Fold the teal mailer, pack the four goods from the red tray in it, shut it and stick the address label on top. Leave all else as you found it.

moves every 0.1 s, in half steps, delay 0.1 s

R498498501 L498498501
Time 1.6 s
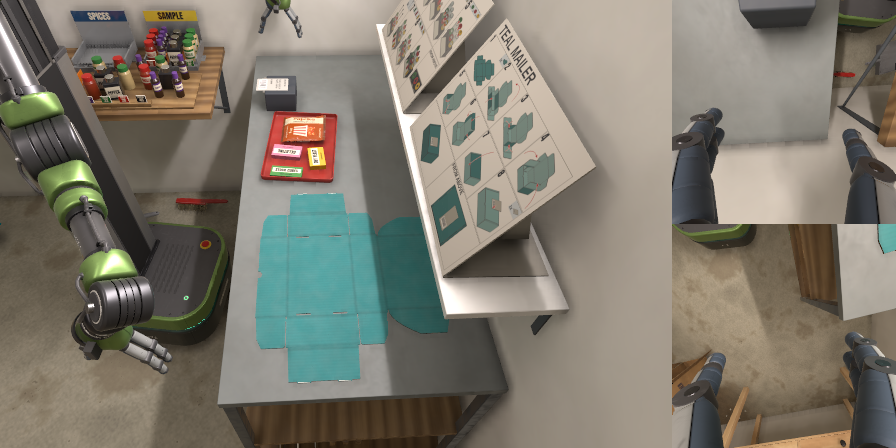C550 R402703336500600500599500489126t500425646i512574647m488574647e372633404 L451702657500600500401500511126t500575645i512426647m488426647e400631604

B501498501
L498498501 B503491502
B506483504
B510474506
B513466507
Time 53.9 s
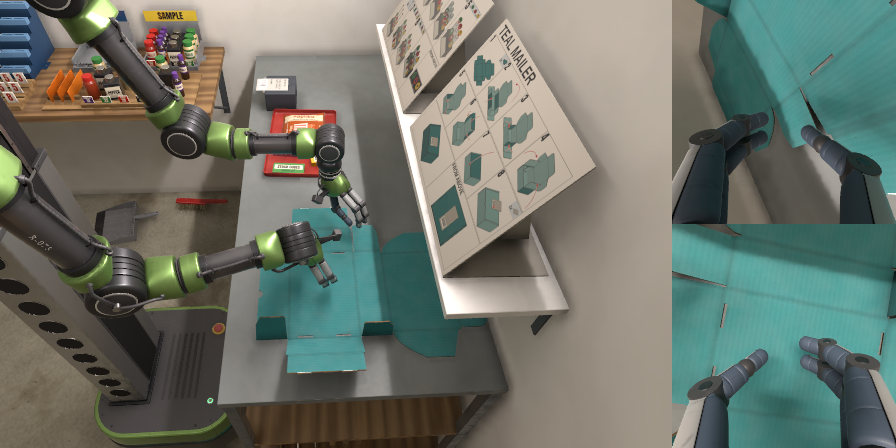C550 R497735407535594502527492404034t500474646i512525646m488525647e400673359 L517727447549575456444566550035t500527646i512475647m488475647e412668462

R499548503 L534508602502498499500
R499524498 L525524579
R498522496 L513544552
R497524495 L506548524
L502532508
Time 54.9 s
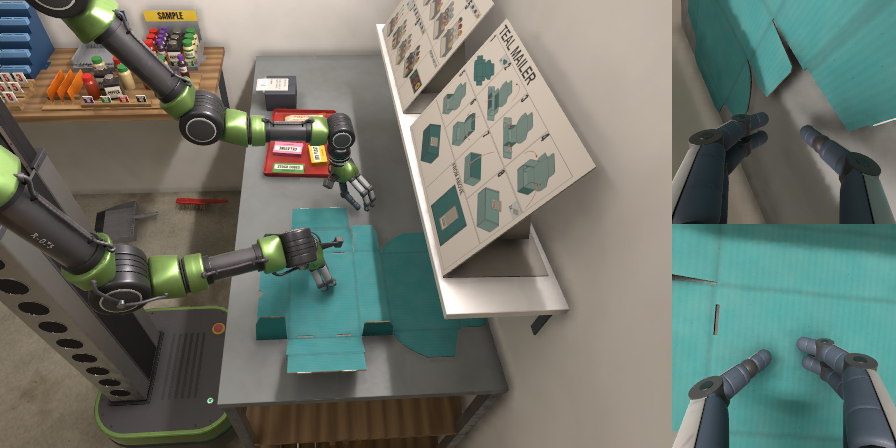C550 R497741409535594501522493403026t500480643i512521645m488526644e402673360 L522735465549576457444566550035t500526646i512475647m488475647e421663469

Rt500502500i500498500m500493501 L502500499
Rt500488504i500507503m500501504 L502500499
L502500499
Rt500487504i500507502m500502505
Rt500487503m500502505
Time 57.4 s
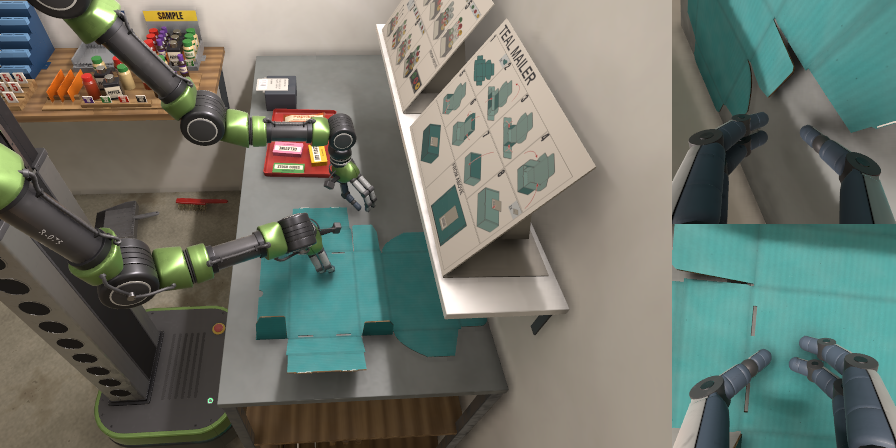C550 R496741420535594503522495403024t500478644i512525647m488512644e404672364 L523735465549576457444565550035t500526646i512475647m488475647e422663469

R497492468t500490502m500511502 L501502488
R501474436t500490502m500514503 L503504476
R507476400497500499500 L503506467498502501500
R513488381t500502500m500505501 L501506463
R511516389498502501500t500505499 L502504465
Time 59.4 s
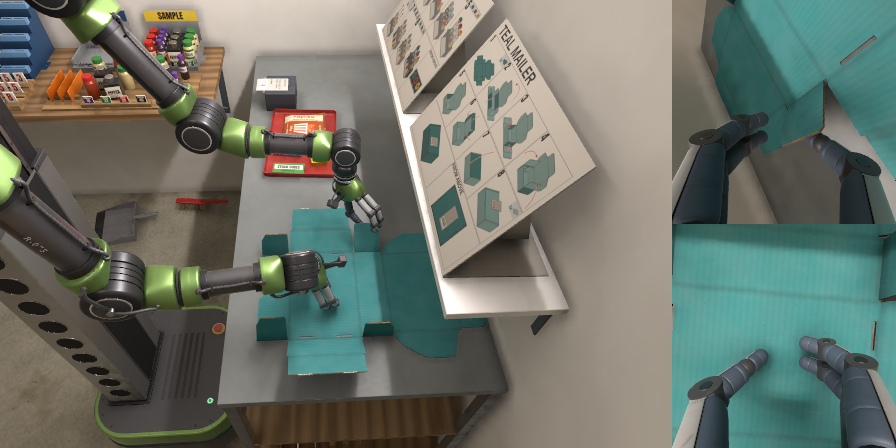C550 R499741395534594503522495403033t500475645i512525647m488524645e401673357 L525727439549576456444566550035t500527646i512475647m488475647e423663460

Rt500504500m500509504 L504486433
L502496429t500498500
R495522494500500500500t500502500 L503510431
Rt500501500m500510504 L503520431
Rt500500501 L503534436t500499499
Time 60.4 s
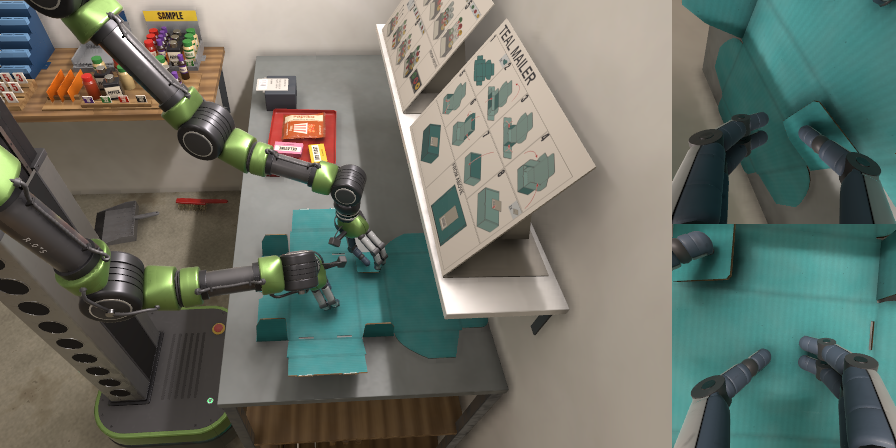C550 R499741394535594502522494403030t500477646i512525647m488522646e400673357 L527735414549576456444566550033t500525645i512475647m488475647e429658450

Rt500496500m500514504 L498472521t500502501
Rm500515504 L494438550
Rt500496501 L484428587
Rt500496501m500517505 L473444615500502500500
L458468629500506500500
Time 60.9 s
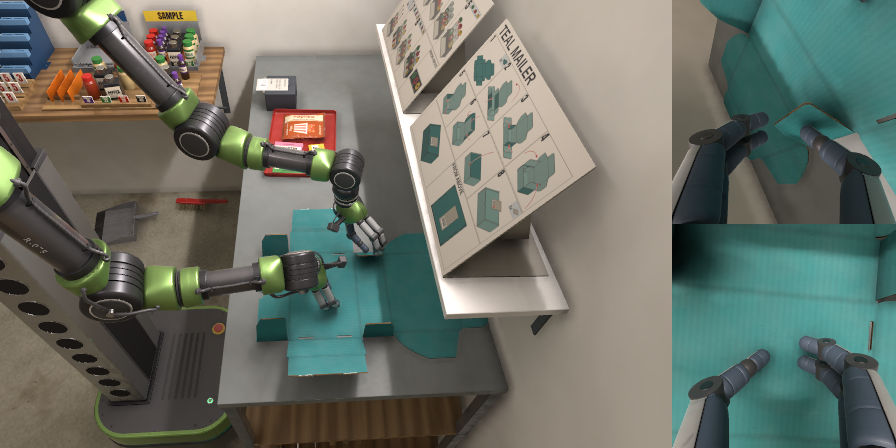C550 R499741394535594501521493403030t500476645i512525647m488522646e400673357 L525726424549575456444566550035t500527645i512475647m488475647e425661453

Rt500495501m500518505 L446488631500510500500
Rm500519505 L433510620500516500500t500499500
L424524611500522500500
Rt500495502m500520505 L420534604500524500500
L419538600500526500500
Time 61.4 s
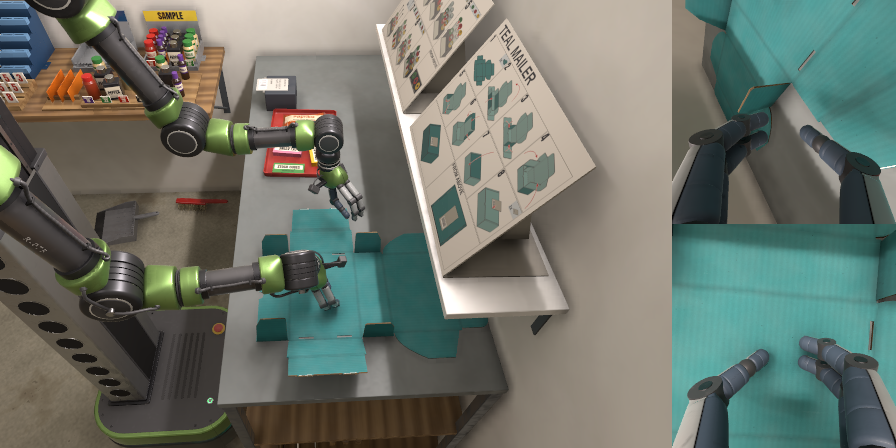C550 R499741394535594501521493403032t500475645i512525647m488523646e400673357 L512726451544575450450566556034t500526645i512475647m488475647e412668464

Rt500495501m500521504 L418540598500526500500
Rt500494501 L422542594500526500500
Rm500521504 L442544568503518501500
Rt500494501m500521504 L467544537503510501500
Rm500522504 L488532513
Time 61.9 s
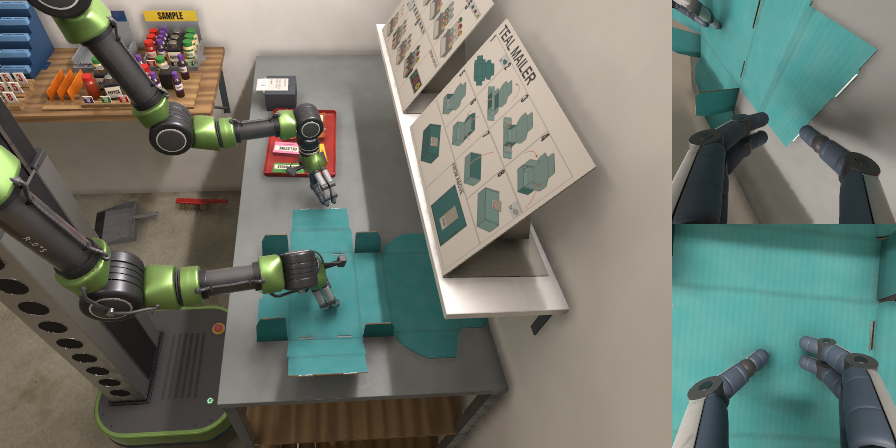C550 R499741394535594501521493403033t500474645i512525647m488524646e400673357 L495735470534575443461566564034t500526645i512475647m488475647e401672469

L497520499500502500500
L503508487
Rm500523504 L504502478
L505500479t500501500
hold
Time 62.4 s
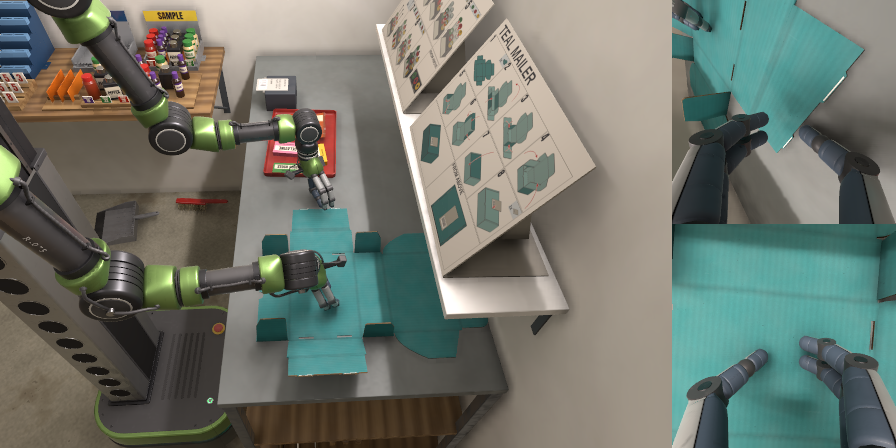C550 R499741394535594501521494403034t500474645i512525647m488524646e400673357 L495738469534575443462566564033t500525645i512475647m488475647e400672469

L502492495t500502500
Rm500524504 L501482497
L503472496t500501500
L502464495
Rm500525504 L502454490t500499500
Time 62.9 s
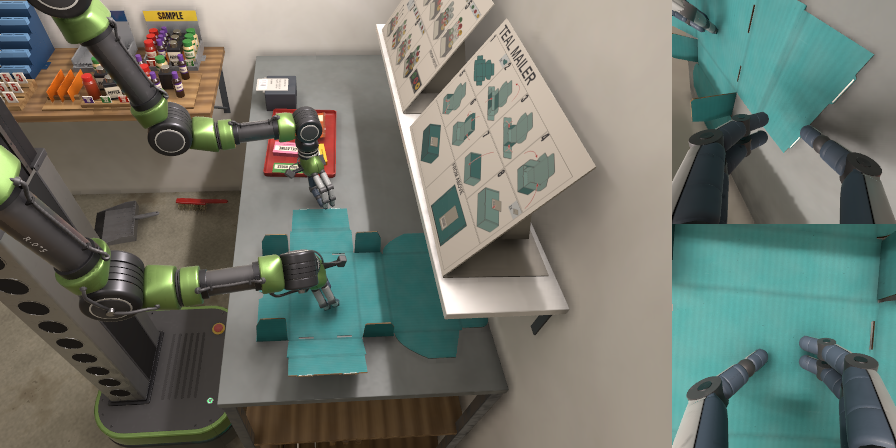C550 R499741394535594501521494403034t500474645i512525647m488524646e400673357 L495735469534575443462566564035t500527645i512475647m488475647e400672469

L500448487
L501460488
hold
Rm500526504
Rt500496502
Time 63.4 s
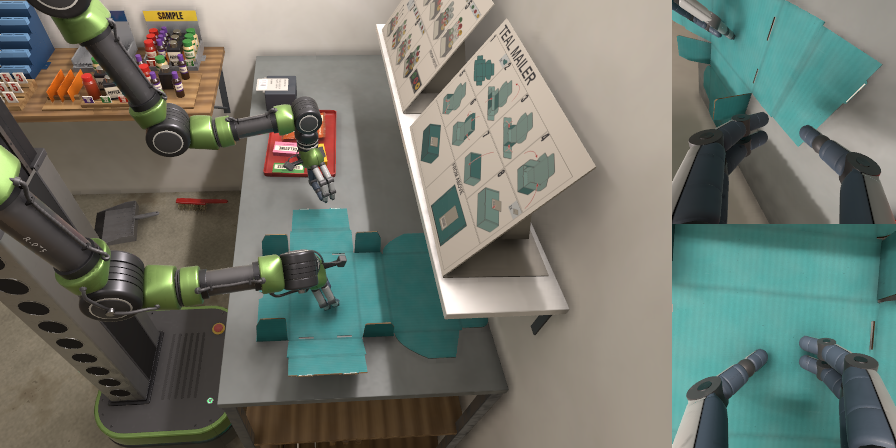C550 R499741394535594501521494403034t500473645i512525647m488524646e400673357 L495727467534575443461566564034t500526645i512475647m488475647e399672468

hold
Rm500527503
hold
Rt500495501
L503502496
hold
Rm500523503
Rm500522503
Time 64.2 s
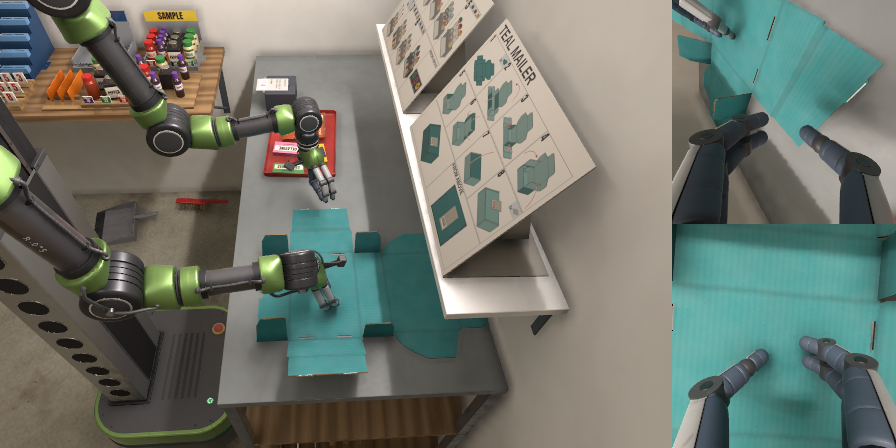C550 R499740395535594502522494403035t500474646i512525647m488527647e400673357 L495727467534575443462566564034t500526645i512475647m488475647e399672468

hold
Rm500521503
L500514504
Rt500495500m500520503 L498538514503500501500
L498554519
L498556514
Rm500520504 L500544504
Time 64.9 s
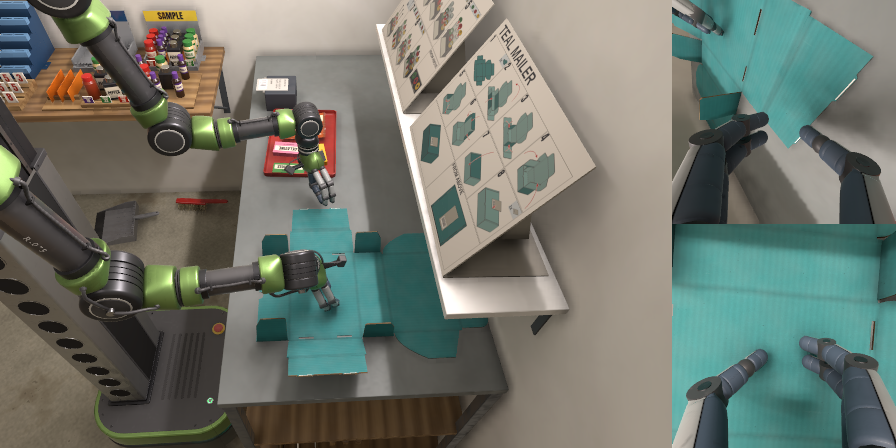C550 R499741394535594501521494403036t500473645i512525647m488527646e400673357 L495734469533575443461566565034t500526645i512475647m488475647e400672469

Rt500496501m500519504 L499526498
L502512490
L504506482
Rt500497501m500518504 L504504478
L505504484
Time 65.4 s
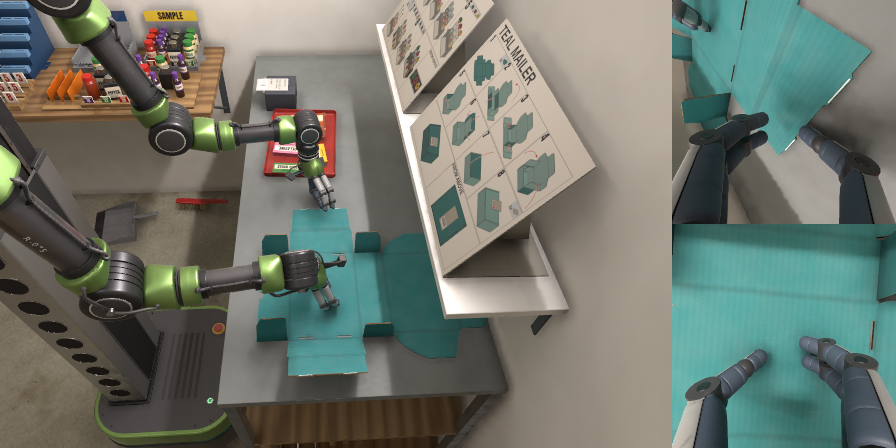C550 R499741394535594501521493403036t500473645i512525647m488527646e400673357 L495739468533576444461565565033t500525645i512475647m488475647e400672469

L503498487t500501501
Rm500517504 L502488490
L501476488
L501468488
Rt500498502m500516504 L502458486
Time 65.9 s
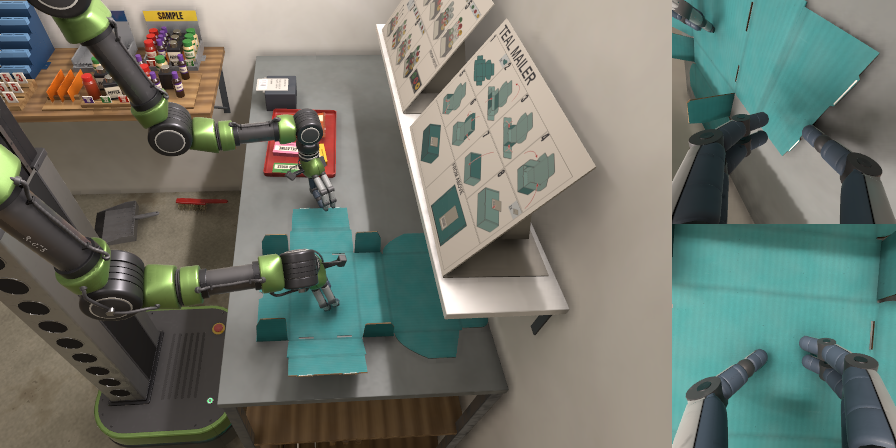C550 R499741394535594501521493403036t500473645i512525647m488527647e400673357 L495736468534576444461565565038t500529646i512475647m488475647e400672469

L500450482t500496499
L500452482t500495499
Rm500515504 Lt500494499
Lt500494499
Rt500498500m500514503 L501498493
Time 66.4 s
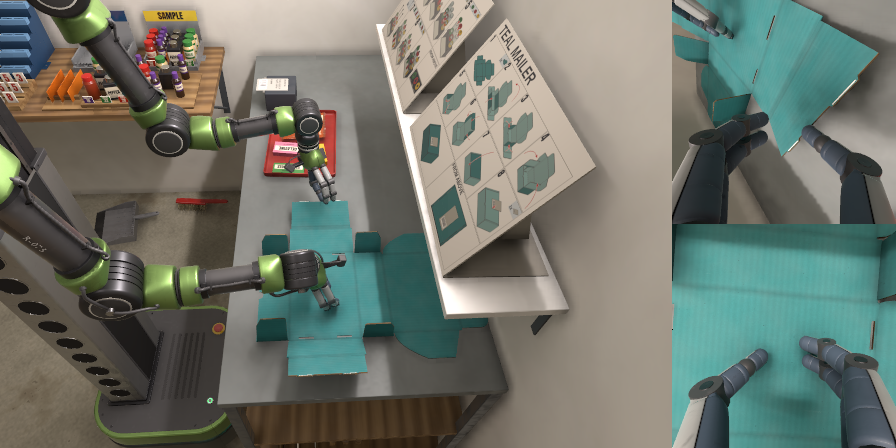C550 R499740395535594502522494403035t500473646i512525647m488527647e400673357 L495727466534576444461565566036t500528646i512475647m488475647e399672468

Rt500498500m500514503 Lt500495499
L503500492t500495499
Rt500506500i500494500m500497501 L502486486
Rm500494500 L503460476
L505436461
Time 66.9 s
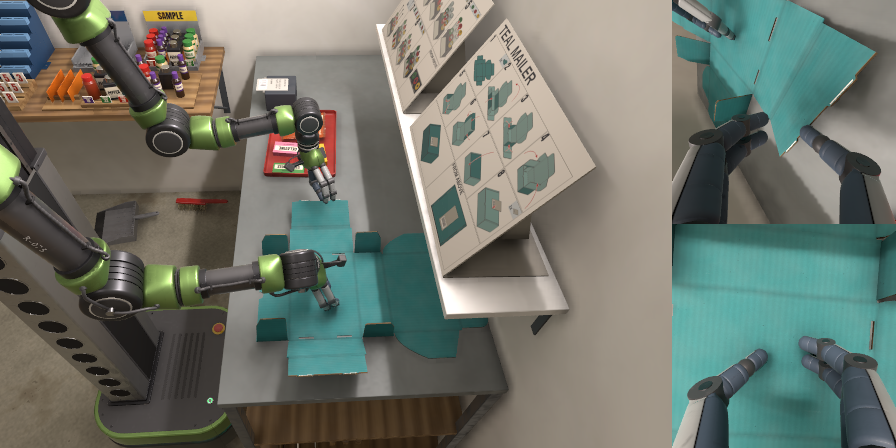C550 R499740394535594501521493403034t500473646i512523647m488527647e400673357 L495726465533576444461565565034t500526645i512475647m488475647e399672468

Rt500507499 L505422448
L506418436
Rt500503499i500499500m500499500 L506420423
Rt500512496i500490497m500490498 L506428411
Rt500523490i500481493m500481495 L507438404t500498500
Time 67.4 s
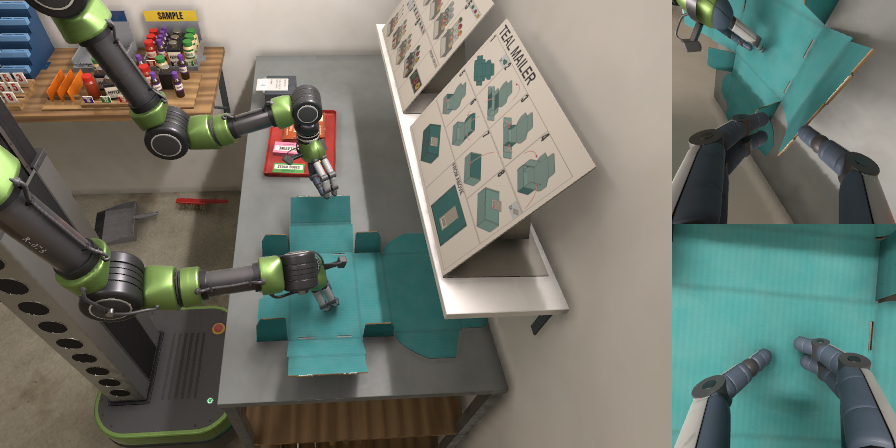C550 R499741394535594502522494403027t500478645i512519647m488525646e400673357 L496709453534576445461565565032t500524645i512475647m488475647e400672466

Rt500530485i500476489m500474492 L507452400t500499500
Rt500521489i500484492m500477493 L506466398t500501500
Rt500484508i500514505m500499504 L504478402
Rt500480510m500509507 L503490422
Rt500481509m500512509 L500498455t500502501
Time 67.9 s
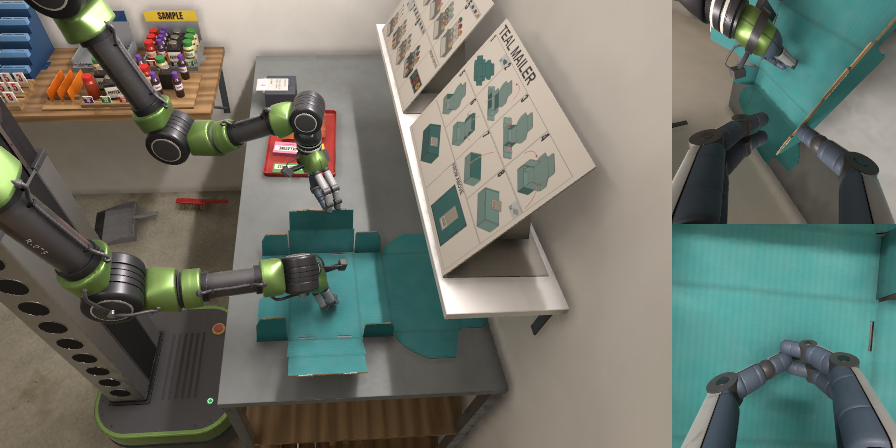C550 R499742393534594501522493403000t500495639i512507643m488509640e401673357 L498700432533576444461565565032t500524645i512475647m488475647e403671461

Rt500488504m500514509 Lt500502501
Rt500489504m500516509 Lt500502501
Rt500489503m500517508 Lt500502500
R500500500t500490503m500518508 L500500500
Rt500490503m500520508
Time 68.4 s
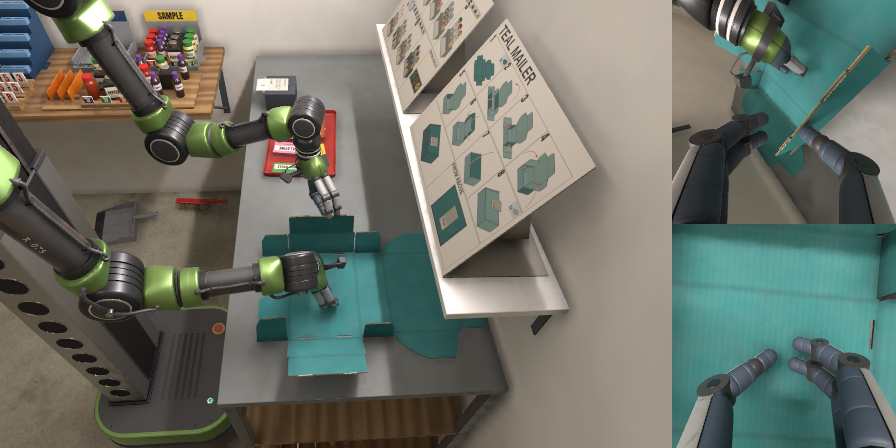C550 R498741394534594502522494403015t500483644i512518646m488511644e400673357 L497700428533576444461565565034t500526646i512475647m488475647e404671459

Rm500521507
Rt500501500m500520505
Rt500505499m500518504
Rm500516503
R496510497t500504499 L498500496
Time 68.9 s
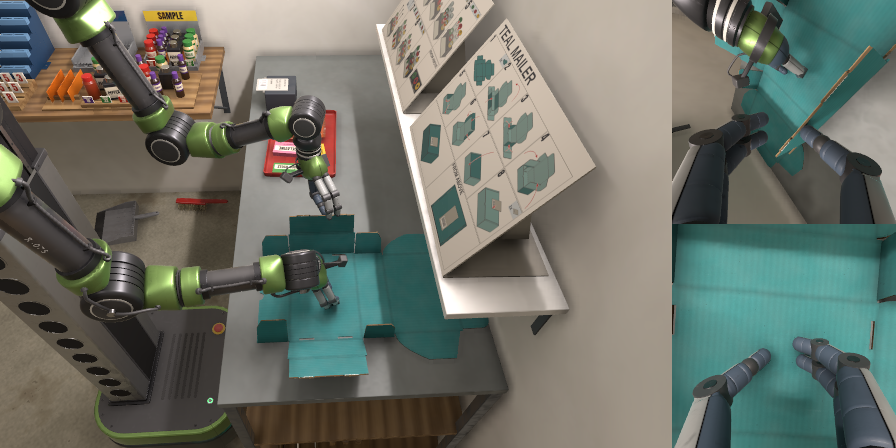C550 R499740394534594502522494403025t500478646i512518646m488521649e400673357 L497700428533576444461565565035t500527645i512475647m488475647e404671459

R495520496m500512502 L500504473
R493534495500500500500m500511501 L501510441t500499500
R493538495m500510502 L496490448499498494500
Rm500509503 L489462488496496488500
R491522496 L488456513489476492500
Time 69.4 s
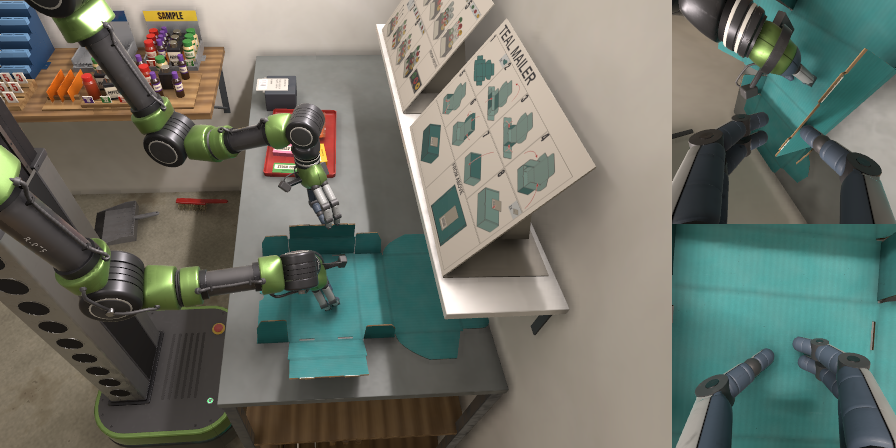C550 R499741394536593501521493403023t500480645i512518646m488522646e400673357 L497700421535575444462566565035t500527645i512475647m488475647e404671458

R489506497m500508504 L491476509479450502500
R482474491503502501500m500508504 L494502485471422517500
R471434483504504498500m500507503 L495520469465404532500
R459402472504504491500m500500501 L494526458466396544500
R443394464505506488500m500492498 L493532456470394551500
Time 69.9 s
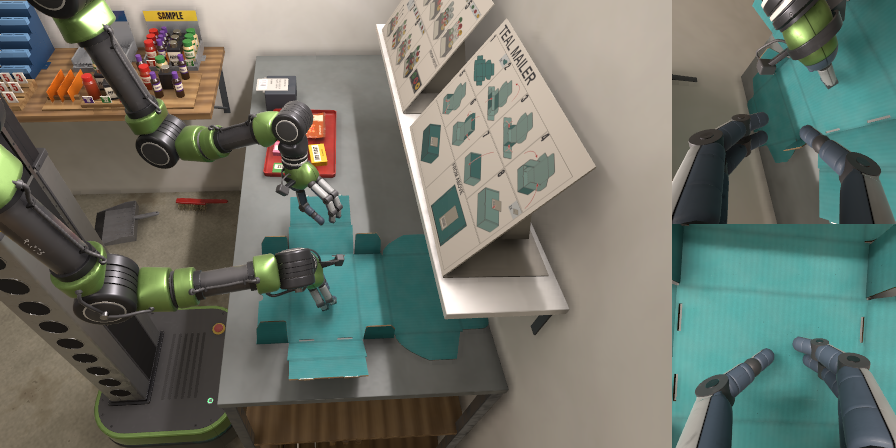C550 R497734392536593501520494402026t500480646i512518646m488529650e397674356 L497697420554570453433569526034t500526645i512475647m488475647e398673459

R424418453506508486500m500491497 L495540455471394553500
R412444442507510483500m500492497 L500550455470392547500
R401468434506512481500 L502566456469392541500
R396478429507512478500 L503582453472390537500
R395486430507512478500 L504598451471390535500
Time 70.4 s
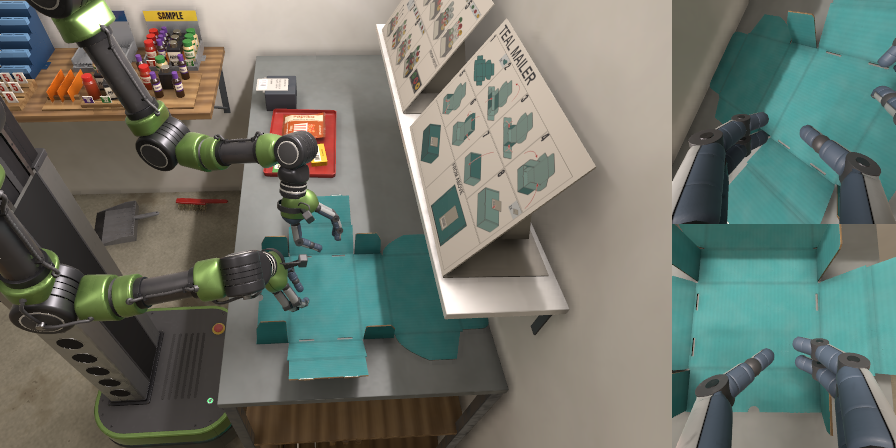C550 R479720380547588503513496401021t500481646i512518646m488519647e373675352 L497709410554582482423539449034t500526645i512475647m488475647e400672456

R395494430507512478500 L508608449471390535500
R418514445505510484500 L508612453472396532500
R450538465 L509610460474406529500
R481556485500504496500 L505602470481432521500
R495566494 L505588484489462510500
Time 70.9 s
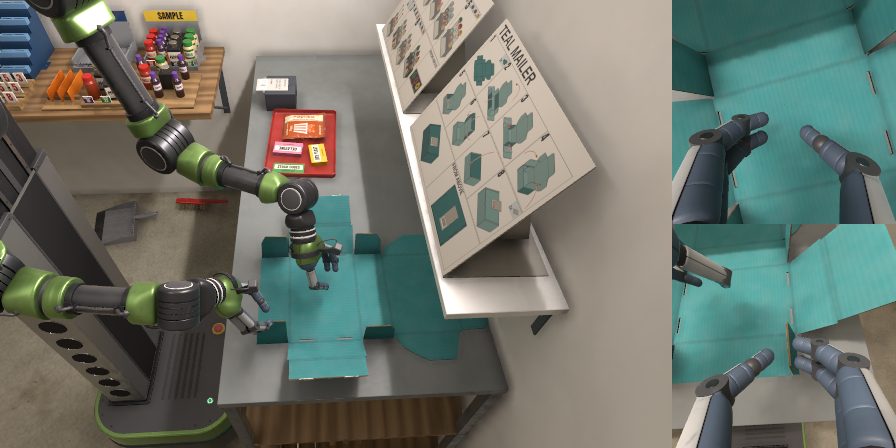C550 R462722368558582503506500400021t500481646i512518646m488519647e346668356 L498732400537593501478509403034t500526645i512475647m488475647e402671452

R496552497 L503564496
R497528499500500500500 L501540502
L495528503
L496530505m500501501
Lt500501501
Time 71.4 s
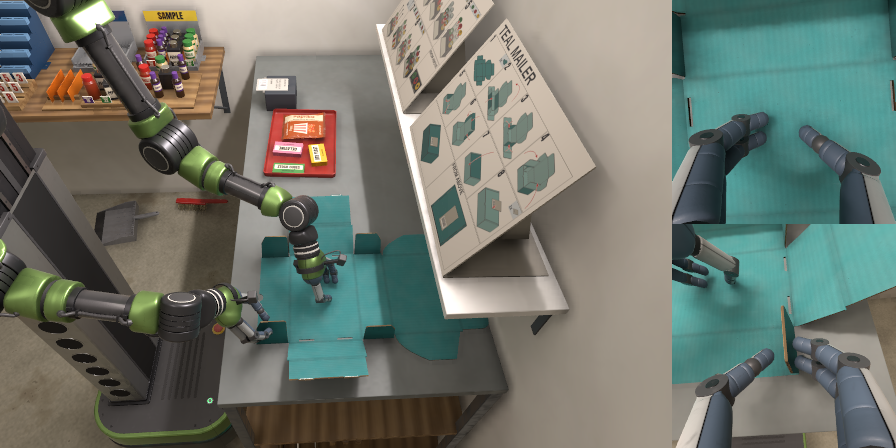C550 R461730367558581503505500400021t500481646i512518646m488519647e346668356 L499741398535594502489506401034t500525645i512475647m488474646e405669450

Lt500502501
Lt500500501i500502499m500500501
Lt500496500i500504499m500503501
Lt500493498i500507498m500506500
Lt500492498i500507499m500507500
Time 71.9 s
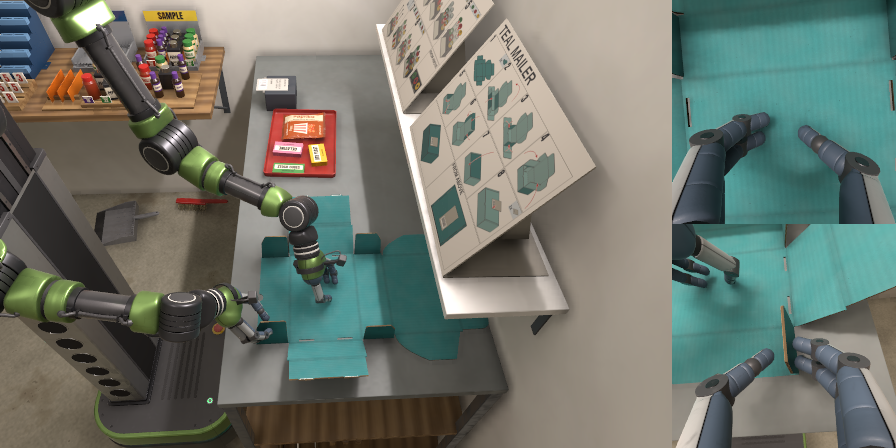C550 R461730367558581503505500400021t500481646i512518646m488519647e346668356 L499741398535594502489506401032t500524645i512477646m488472645e405670450

hold
Lt500498500i500501500
R505502502 Lt500503501i500497501m500504502
Lt500504502i500496501m500503503
Lt500505502i500496501m500502503
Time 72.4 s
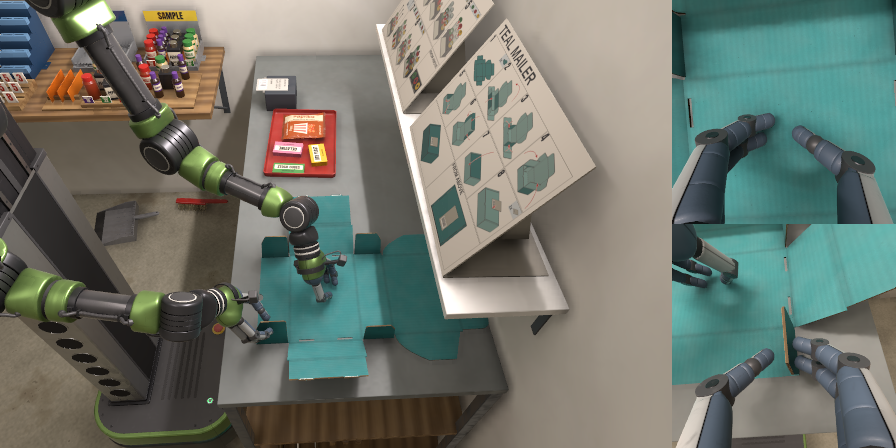C550 R462730368558582503505500400021t500481646i512518646m488519647e346668356 L499741399535594503489507401023t500518643i512481645m488474644e405670450

Lt500506502i500497500
Li500497500m500501502
Lt500507502
Rt500503500i500498500m500497500
Rt500505500i500495500m500495500 Lm500500502
Rt500505500
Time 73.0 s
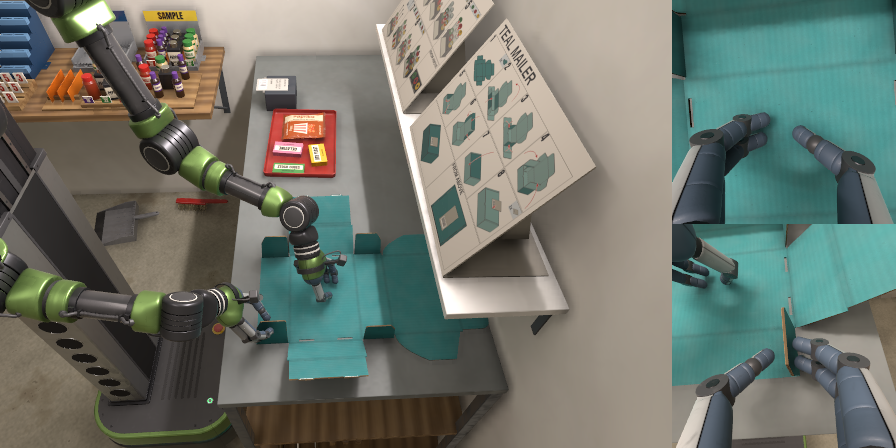C550 R462730368558582503505500400019t500482646i512517647m488518647e347668356 L499741399535594503489507401025t500518643i512477646m488475644e405670450

Rt500505500i500495500m500495500
Rt500505500i500495500m500495500
Rt500505500i500495500m500495500 Lm500500503
Rt500505500i500495500m500494500
Rt500505500i500495500m500494500
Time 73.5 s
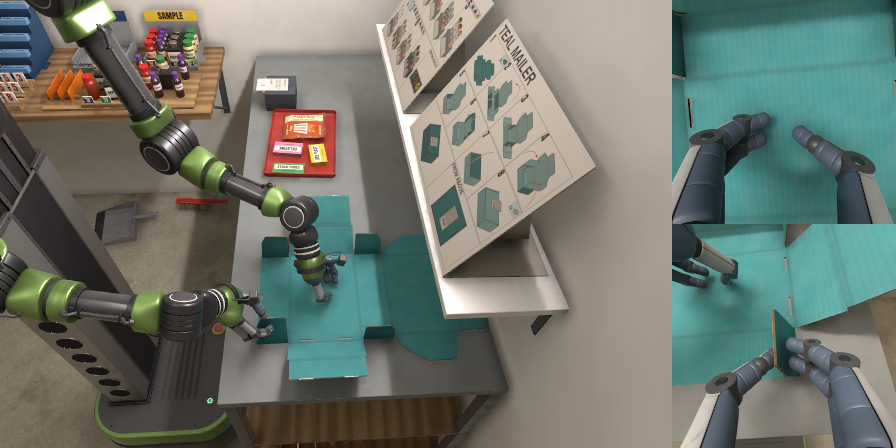C550 R462730368558582503505500400005t500489646i512510647m488512647e347668356 L499741399535594503489507401025t500518643i512476646m488475644e405670450

Rt500501500i500495500m500499499 Li500499501
Rt500505498i500497499m500495498
R504502498t500511494i500494496m500490495 Lt500507502
Rt500517491i500490494m500485493
Ri500489494m500485493
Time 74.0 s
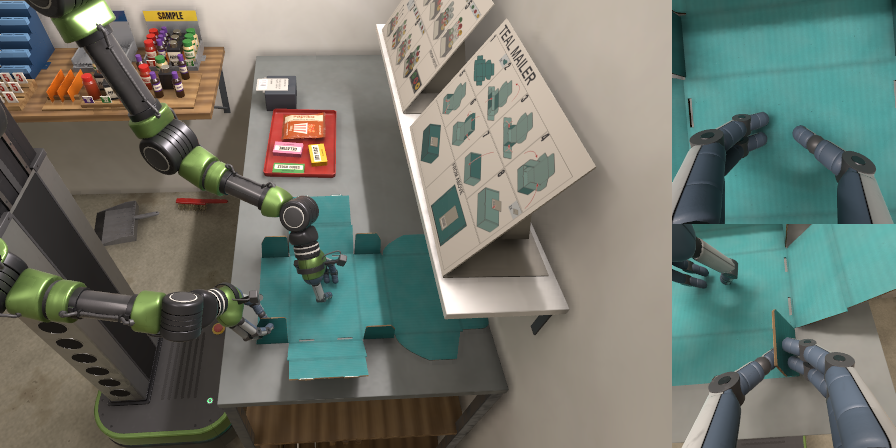C550 R462730368558581503505500400000t500492645i512506646m488510647e347668356 L499741399535594503489507401026t500518643i512475647m488475644e405670450

R506498486496500505500
R510496470492500511500
R516492469495500516500
R521490480502500521500
R529486492506500529500
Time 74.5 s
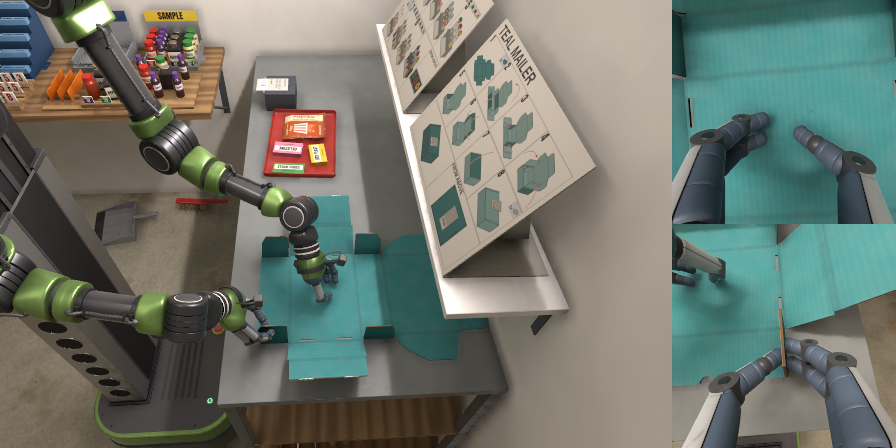C550 R463729364553585500506497400000t500493644i512508646m488508646e350669357 L499741399535594503489507401027t500519643i512475647m488475644e405670450

R535484498504500534500i500487494m500489495
R543484501500500540500
R548486502499500546500
R555488503498500548500
R562490502496500549500
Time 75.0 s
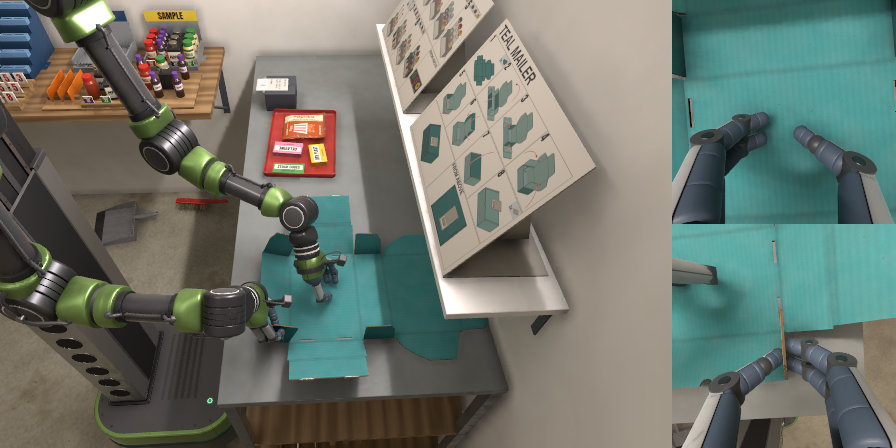C550 R470726363527596502505500400000t500493644i512508646m488508646e368674355 L499741399535594503489507401027t500519643i512475647m488475644e405670450

R562496502496500540500
R562502502499500530500
R560508503499500521500
R558514504499498516500t500513494i500485493
R554520504499498512500
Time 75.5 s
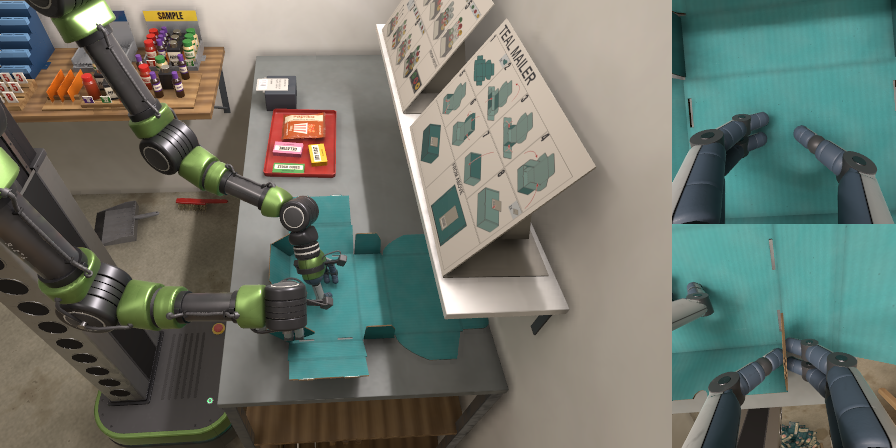C550 R481726364501600500505500400000t500493644i512508646m488507645e394674352 L499741399535594503489507401027t500519643i512475647m488475644e405670450

R547522503499500512500
R538522503500500509500
R530520502499500507500
R523516502500500504500
R518512500t500514493m500491497
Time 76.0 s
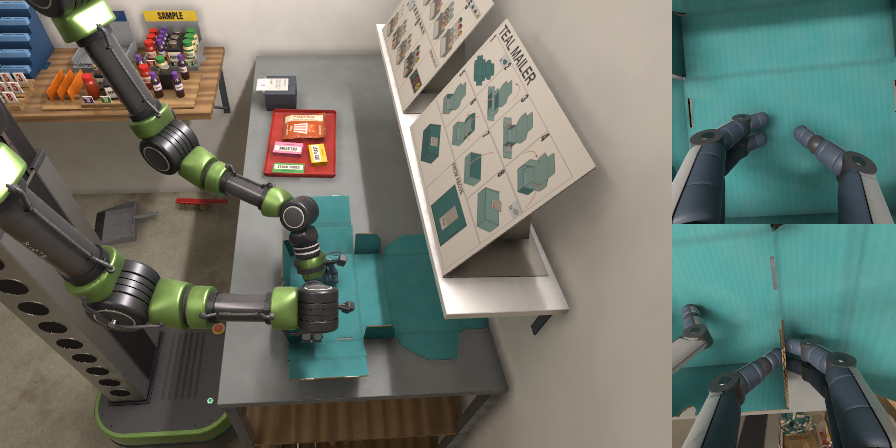C550 R489730364492600499506500400000t500493644i512508646m488507645e408672351 L499741399535594503489507401027t500519643i512475647m488475644e405670450

R512508501
hold
R507504501
hold
hold
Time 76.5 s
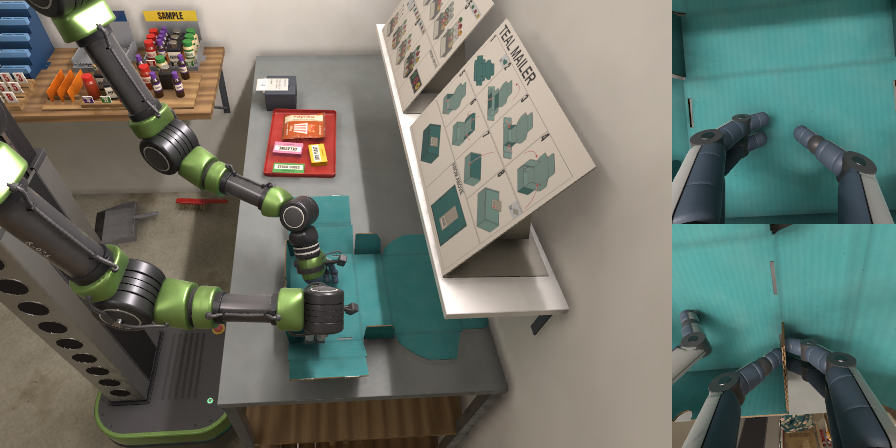C550 R490731364491600499506500400000t500493644i512508646m488507645e411671351 L499741399535594503489507401027t500519643i512475647m488475644e405670450

R506500499t500512494i500487493m500492497
R515496499t500505498i500494498m500497499
R551492499502500495500t500499500i500501500m500501500
R590488501502500490500t500498500i500502500m500502500
R618486503501500488500t500497500i500503500m500503500
R621488503501500488500t500494500i500507500m500506500
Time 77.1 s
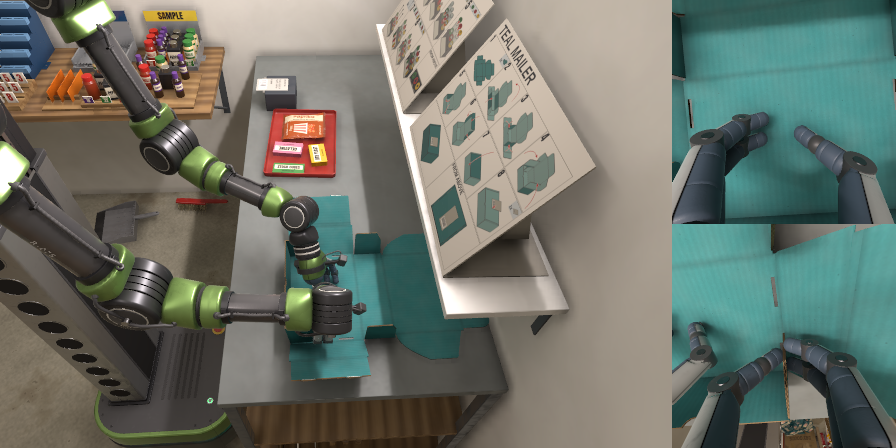C550 R497730364493600500506500400000t500491645i512508646m488509646e416669351 L499741399535594503489507401028t500520643i512475647m488475644e405670450

R612492503501500488500t500490501i500510500m500509501
R601494504t500491501m500508501
R592498505m500506501
R583500505t500497500
R555500503m500502500
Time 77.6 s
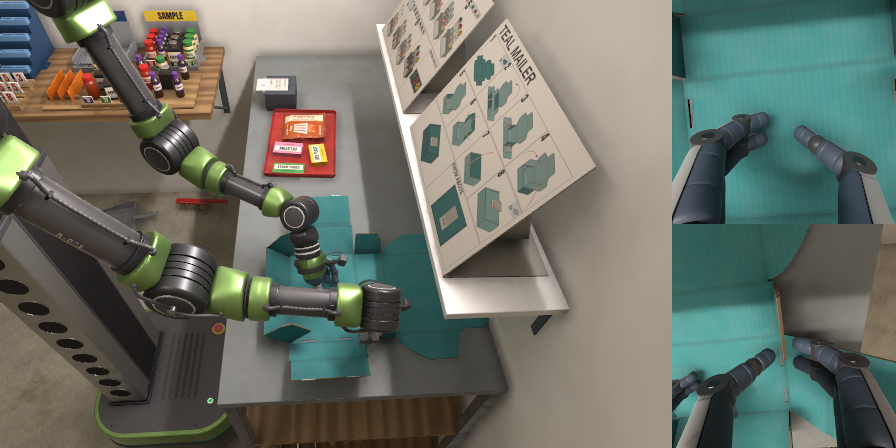C550 R521728365499600500506500400019t500481645i512518646m488517646e438657351 L499741399535594503489507401028t500520643i512475647m488475644e405670450

R526500502t500499500
hold
hold
hold
hold
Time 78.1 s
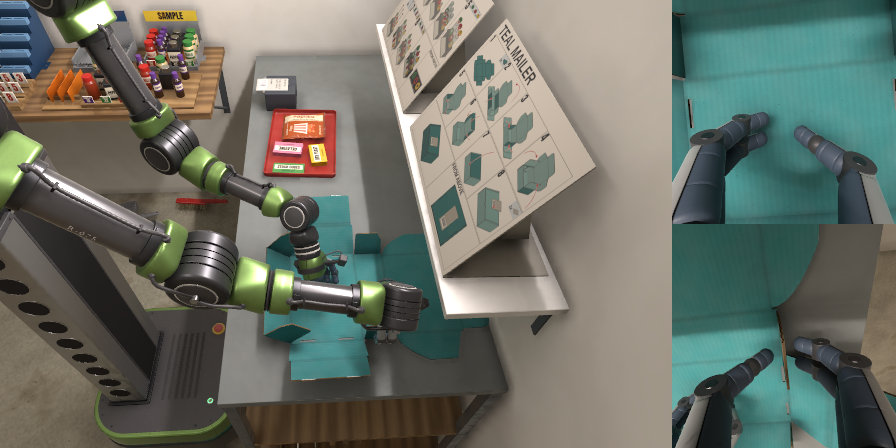C550 R528728365499600500506500400022t500480645i512519646m488519646e447650351 L499741399535594503489507401028t500520643i512475647m488475644e405670450

hold
R497500499
hold
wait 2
Rt500504500i500496500m500496500
Rt500505500i500495500m500495500
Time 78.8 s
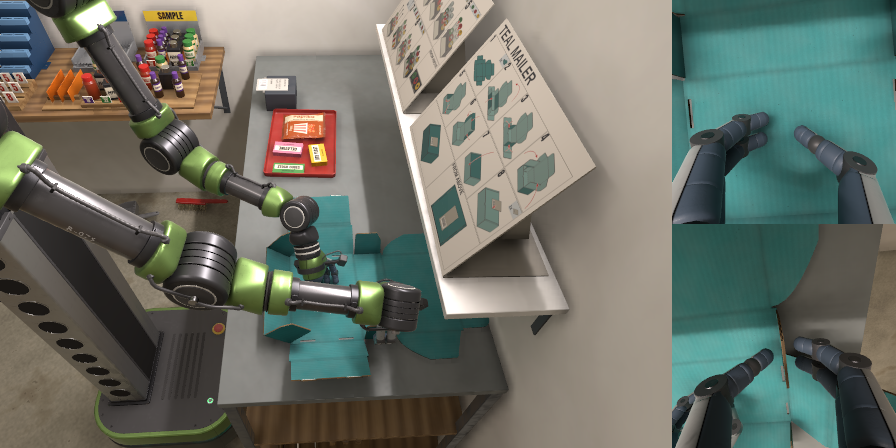C550 R528728365500600500506500400022t500480645i512519646m488519646e446650351 L499741399535594503489507401028t500520643i512475647m488475644e405670450

Rt500505500
Rt500505500i500495500m500495500
Rt500505500i500495500m500495500
Rt500505500i500495500m500495500
Rt500505500i500495500m500495500
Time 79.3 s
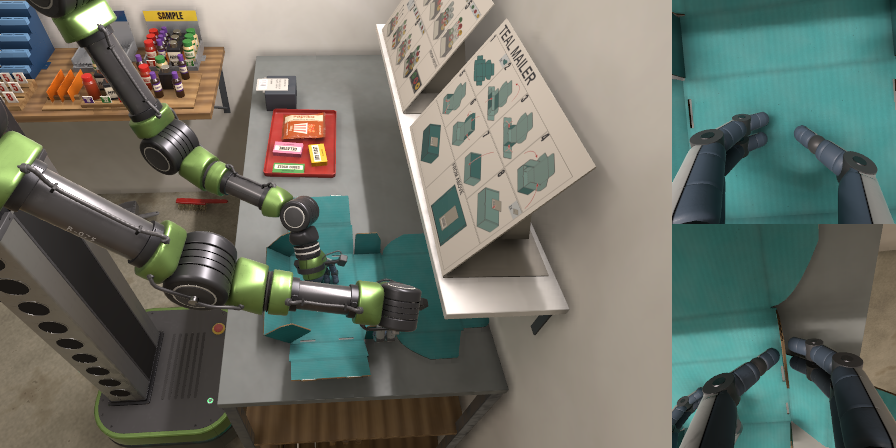C550 R528728365500600500506500400008t500487645i512512647m488512647e446650351 L499741399535594502489507401028t500520643i512475647m488475644e405670450

Rt500505500i500495500m500495500
Rt500505500i500495500m500495500
Rt500501500i500497500m500499500
Rt500506497i500495498m500495498
Rt500512493i500491495m500491495
Rt500517490i500487493m500487493
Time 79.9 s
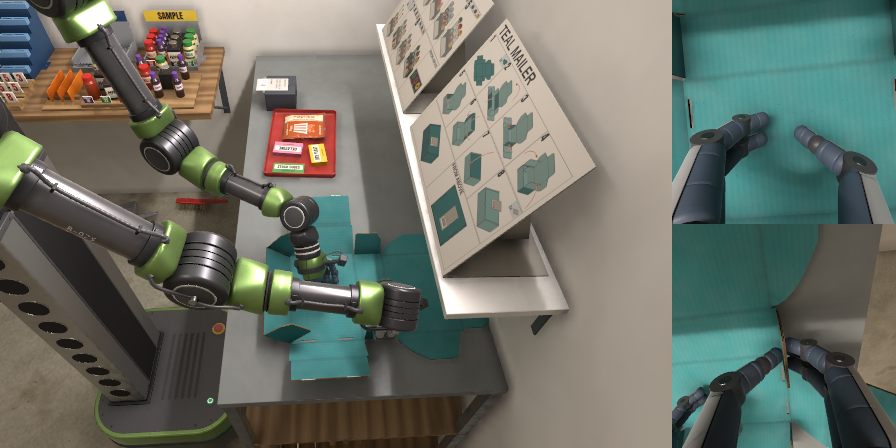C550 R528728365500600500506500400000t500491646i512508647m488508647e446650350 L499741399535594502489507401028t500520643i512475647m488475644e405670450

R496500505500498496500
R491496509500498491500t500516492m500487494
R485494510500498487500
R479492504501500484500t500515493
R473492500501500479500
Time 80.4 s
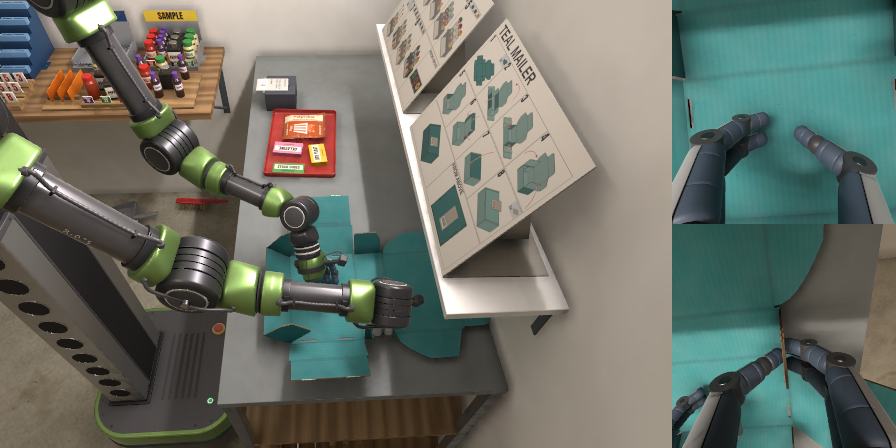C550 R527728366505600500507500400000t500493645i512507646m488507646e442654351 L499741399535594502489507401028t500520643i512475647m488475644e405670450

R467492497502500474500
R461494498502500470500
R453496497503500467500
R447500498502500470500
R445506497501500475500
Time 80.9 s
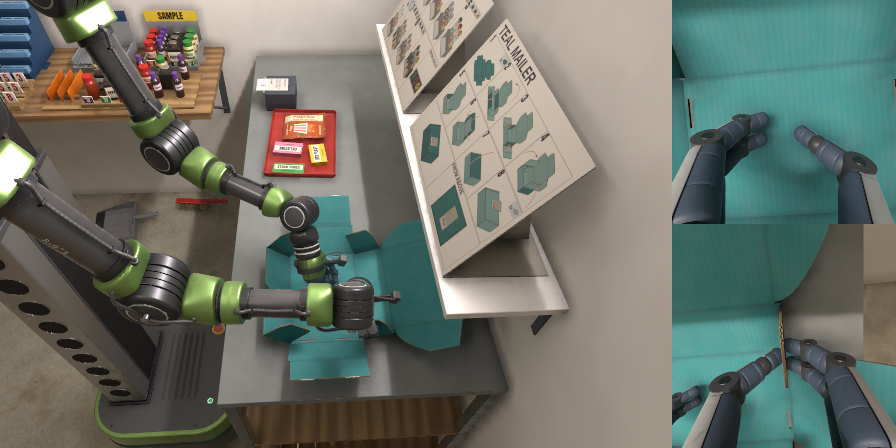C550 R520726366527596501506500400000t500492645i512507646m488507646e423666351 L499741399534594502489507401028t500520643i512475647m488475644e405670450

R447514498501500484500
R449524497500498491500
R452534498500498496500 Li500501499m500500502
R453544497
R458548497502500499500
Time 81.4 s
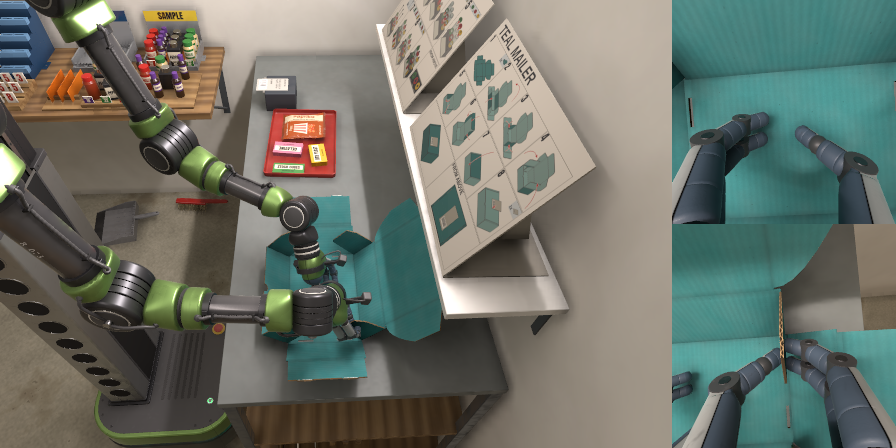C550 R511729366539592502507499400000t500493645i512507645m488507646e405672352 L499741399535594502489506401028t500521643i512476647m488475644e405670450

R465550498502500499500 Lt500503501i500501500m500501502
R474548498 Lt500502501i500501500
R483544497500500500500 Li500502500m500502502
R490534498 Li500501500
R496530500501502502500 Lm500501502
